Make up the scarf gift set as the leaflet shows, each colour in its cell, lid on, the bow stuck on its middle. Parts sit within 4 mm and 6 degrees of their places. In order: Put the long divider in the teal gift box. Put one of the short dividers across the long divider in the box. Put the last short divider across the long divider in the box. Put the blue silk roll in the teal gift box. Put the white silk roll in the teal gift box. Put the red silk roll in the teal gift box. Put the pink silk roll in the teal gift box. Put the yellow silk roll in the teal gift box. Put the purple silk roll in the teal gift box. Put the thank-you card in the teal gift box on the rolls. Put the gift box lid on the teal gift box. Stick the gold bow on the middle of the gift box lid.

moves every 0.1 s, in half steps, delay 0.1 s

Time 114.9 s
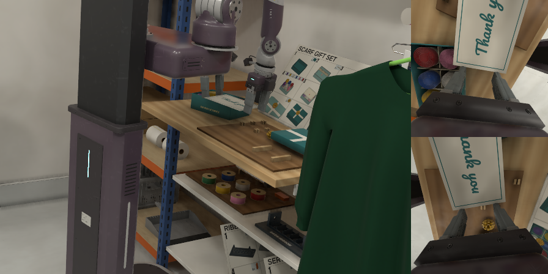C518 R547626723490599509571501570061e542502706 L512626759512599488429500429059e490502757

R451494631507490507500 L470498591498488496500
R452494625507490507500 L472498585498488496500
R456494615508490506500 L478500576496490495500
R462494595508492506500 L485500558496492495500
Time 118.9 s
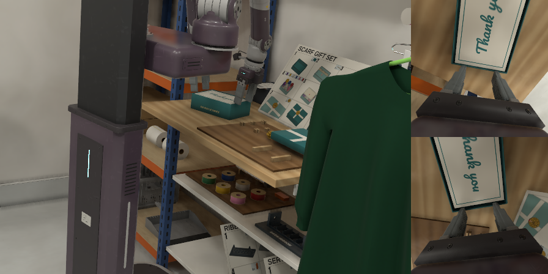C518 R543630763486598511564500577060e537515721 L504631797515598488437500422059e479510778

R507498493 L493498503
hold
hold
hold
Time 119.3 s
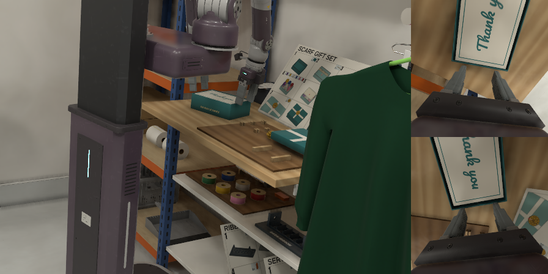C518 R544630763486598511564500577060e537515721 L503631797515598488437500422059e479511779

hold
R501498496
R502498494 L502496494
hold
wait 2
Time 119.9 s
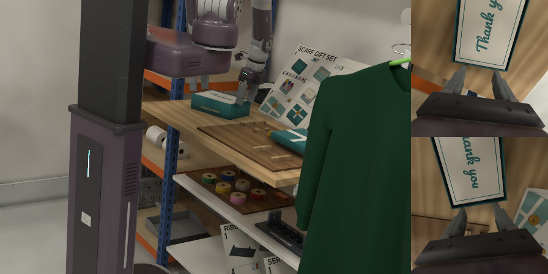C518 R544630762486598511563500577060e537515720 L503631797515598488437500422059e479510778

R502480497 L498480499
R507460490 L501462496502502501500
R518444469500502500500 L512446479503506502500
R530444445498504499500 L529444457503514502500
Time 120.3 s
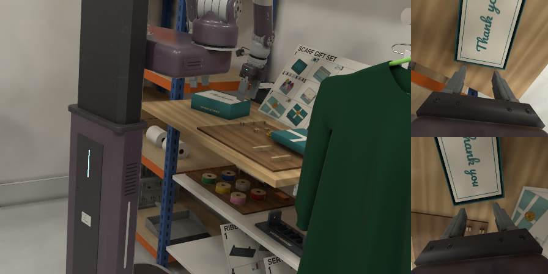C518 R546623760486598512564500577060e538509718 L504624796514598489436501423059e479504776

R542464423497506498500 L546462435503520502500
R550488408495506497525 L558486421504522505460
R554500401493508496500 L561498416504524505460
R554502401493508496500 L563500417503526502460
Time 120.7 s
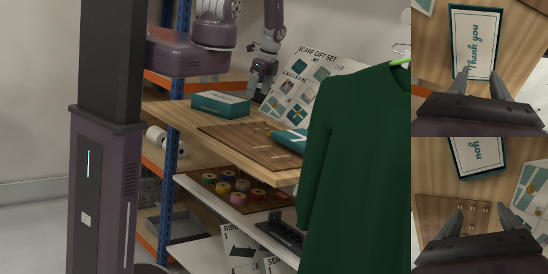C518 R557619740489599510568500573085e545500709 L517620779509599491423501436019e488499765

R553500400493508496500 L561500416503526502481
R553500400493508496500 L560500415503524502500
R551500399493508496500 L562500414503524502500
R553502400493508496500 L564500415503524502500
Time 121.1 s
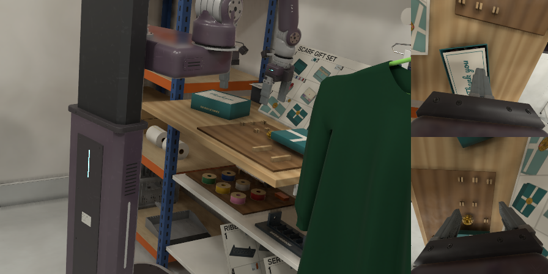C518 R567619723492599507572501570085e554497699 L528620764506600492414501449000e499499752

R553502400493508496500 L561500416503526502500
R553502400494508494500 L561498416502526501500
R551500399494508494500 L561500416502524501500
R551500399492508494500 L563500417504524501500
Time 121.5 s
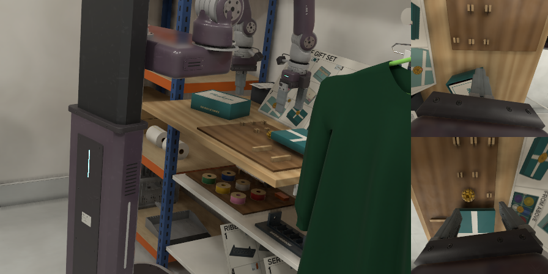C518 R578619703495600505576501566085e562496687 L541620746502600494406500465000e507501739

R551500399492508494500 L563500417503526502500
R551502402493508496500 L562500419503526502500
R551500402493508496500 L562500419503524502500
R551500402493508496500 L560500418502524501500
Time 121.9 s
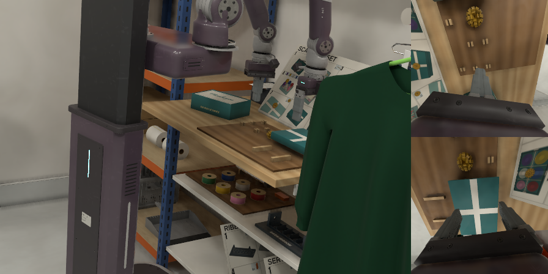C518 R589619682497600501579501561085e569496674 L554620729499600498402499482000e513507725

R550500401493508493500 L562498419502524501500
R549500403493508493500 L562500419504526501500
R548502407493508496500 L557504423504526501500
R545508415493508496500 L551512431502524501500
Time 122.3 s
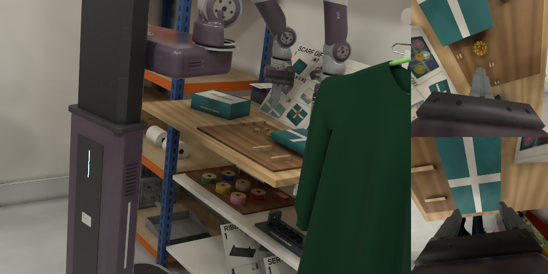C518 R599620663501600498582501557085e574497660 L567621712497600501400497500000e518516714

R533520440493506496500 L536522454502518501500
R517528468495504497500 L517528478502514501500
R505524489 L504524493500510500500
R501516496498502496500 L498516499
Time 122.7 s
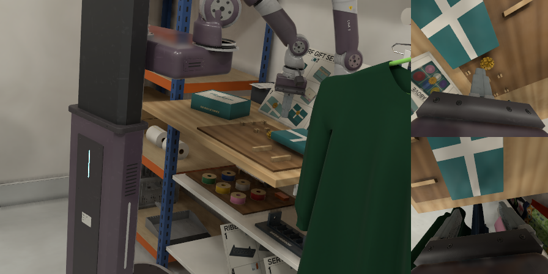C518 R604625654502600495584501554085e577502656 L573626706495600503401495512000e520526709

L498508499499502497500
R497502498
R498498499500500500500
hold
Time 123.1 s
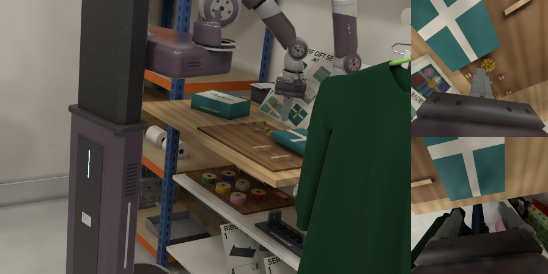C518 R604626654503600495585500553085e578503656 L573627705496600503401496512000e520527709

R497498501
hold
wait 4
R496498502 L496498502
L495498504
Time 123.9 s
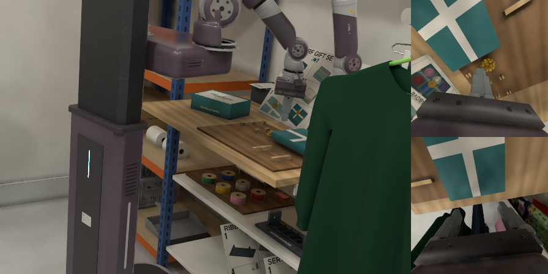C518 R604626654503600495585500553085e578503656 L573627706496600503401496512000e520527709

R496496502
hold
hold
R496516499 L498514499
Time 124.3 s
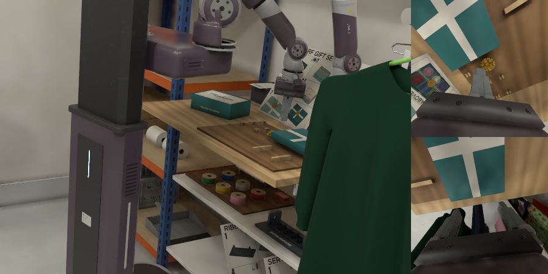C518 R604626654503600495585500553085e578503656 L572627706496600503401496512000e520526709

R494534498 L498532499
R494542498499502502500 L498542499499500502500
R496536499 L501536498
R494526501 L498528499500500500500
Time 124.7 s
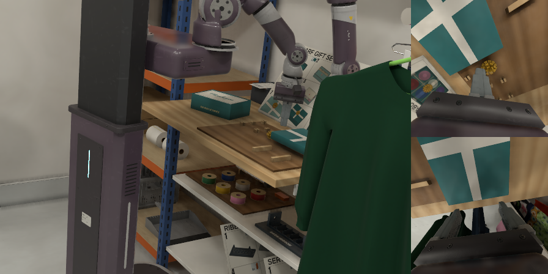C518 R604633654502600494585501553085e580510656 L573634706495600503401495512000e521534709

R493516503 L497516498
R493506507 L500506493
R491500511 L505500489
R491498513 L505498489
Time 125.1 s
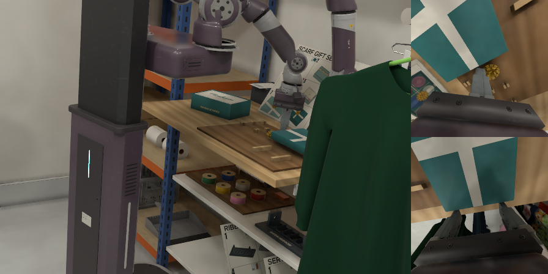C518 R603636655502600494585501553085e581512657 L573637705495600503401495512000e521538709

R491498511 L504498491
L502498489
R490500508
hold
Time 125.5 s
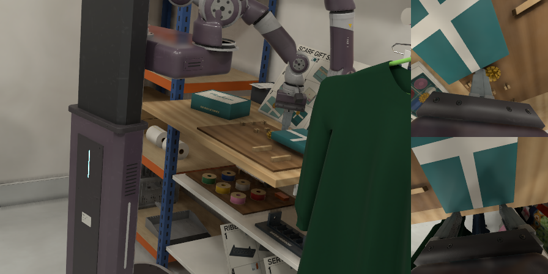C518 R603636656503600494585501553085e580512658 L574637704495600503401494512000e521539708

hold
hold
R489486505 L503484492
R489470505 L503468492
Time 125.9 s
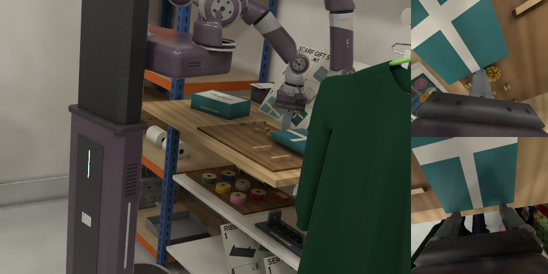C518 R602636656503600494585501553085e580511658 L574637704494600504401494512000e521538708

R491456506 L504452491
R488452511 L500446493
R479454532502500501500 L489448512498498499500
R468462558502498501500 L477456535497496498500
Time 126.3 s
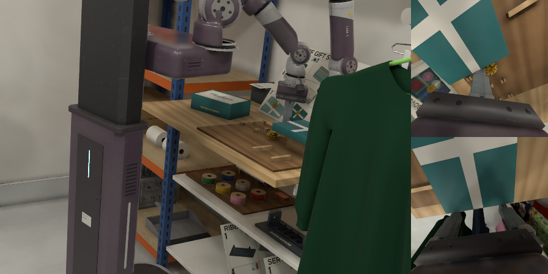C518 R602626658503600494584501554086e576503659 L573628706495600504401494511000e520529709

R458478585502496501500 L463472562497494498500
R449492601502494501500 L453486577497494498500
R445500607503494502500 L449494584498492499500
R446502609503494502500 L450494585498492499500
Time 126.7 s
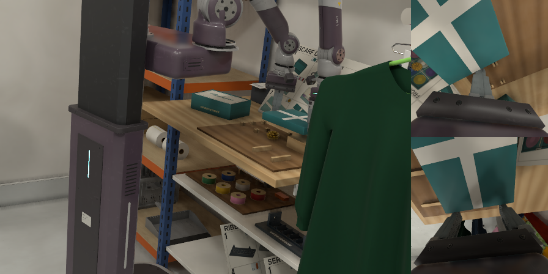C518 R594624676504600493581501558086e571500673 L563625722495600503400495507000e518517719

R446502609503494502500 L450494585499492497500
R446502609503494502500 L450494585499492497500
R445500607504494501500 L450494585498492499500
R446500609504494501500 L450494585498492499500
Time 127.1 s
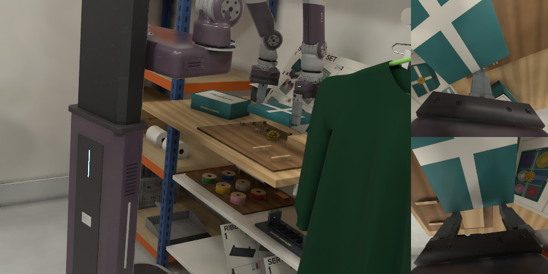C518 R584624699504600493578501563086e563501688 L550625743495600502400495500000e514512731

R446500609503492502500 L450496585498492499500
R446500609503492502500 L450496585501492498500
R445498610504492501500 L452496586501492498500
R445498610506492502500 L451496587498492499500
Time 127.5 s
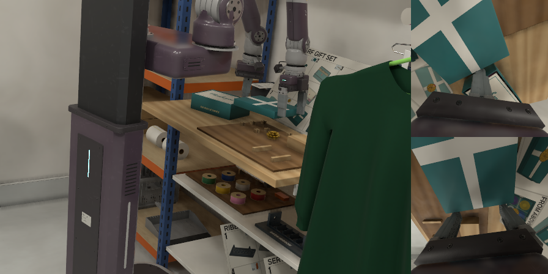C518 R577624717504600492575502566086e554503701 L540626760494600503400494495000e509509744

R447498611506492502500 L452496586498492499500
R447498611504490501500 L452496586499492497500
R448498610504490501500 L452496586499492497500
R445498610505490503500 L452496586499492497500
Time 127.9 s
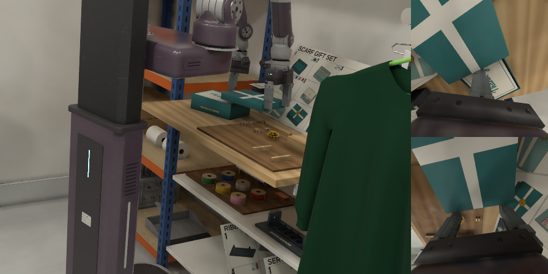C518 R568625739505600493571502570086e545508712 L529626779494600502401495489000e501509757

R447498611505490503500 L452496586498492499500
R448498610506490502500 L453498584498492499500
R450498604506490502500 L456498579501494498500
R452498593505492503500 L460498570501494498500
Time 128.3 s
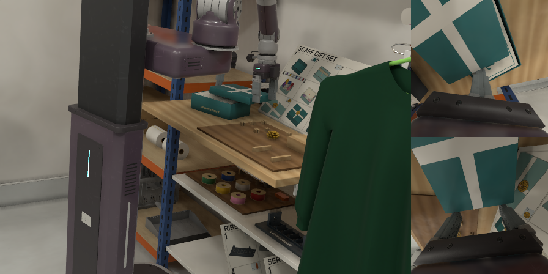C518 R559625759505600493567502574086e537516720 L518626798494600502401495484000e493510768

R461496573505492503500 L470496552
R470496555 L481496535498496499500
R478496536 L491496520
R483498525504496501500 L496496509
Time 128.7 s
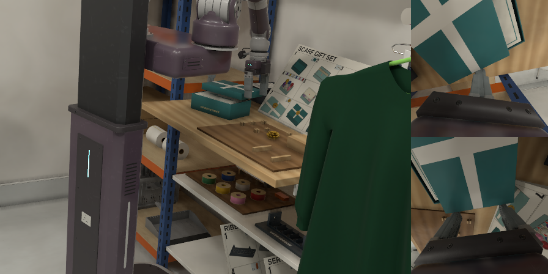C518 R554625770504600493566502575086e534523724 L512626808494600502402495481000e489512774

hold
R490496508
hold
L507496493
